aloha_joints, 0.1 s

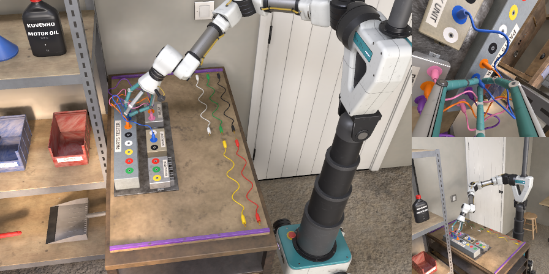R joints 76 48 -104 88 46 -44 65, 763 -305 101, 58 0 -82, 82 -2 58, 8, tips 0 -11 196, 9 5 198, -9 5 198. Torso joints 545. Base. Camera 682 1005 1229, -12 -71 -70, -99 15 2
[1.322, 0.845, -1.810, 1.542, 0.797, -0.766, 1.131, 0.05, 0.000, -0.011, 0.196, 0.009, 0.005, 0.198, -0.009, 0.005, 0.198, 0.545, 0.000, 0.000, 0.000]

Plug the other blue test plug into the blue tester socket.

[1.302, 0.838, -1.810, 1.523, 0.785, -0.750, 1.136, 0.12, 0.000, 0.007, 0.190, -0.019, -0.011, 0.183, 0.019, -0.011, 0.184, 0.545, 0.000, 0.000, 0.000]
